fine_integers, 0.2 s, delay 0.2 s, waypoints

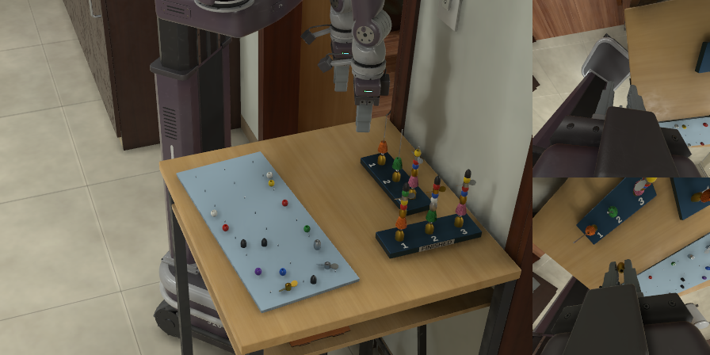R 402 -204 966, 0 -1 -100, 42 -91 1, 14. L 256 24 907, -1 1 -100, 48 -88 -1, 26. Camera 889 -1619 1937, -36 71 -60, 89 46 1
40155,-20414,96556,30614,6658,30,1390,25605,2359,90729,-30379,-7701,121,2645

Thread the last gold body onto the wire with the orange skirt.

42470,-12708,98742,30584,7199,43,1028,25634,2412,90736,-30329,-7902,118,2645
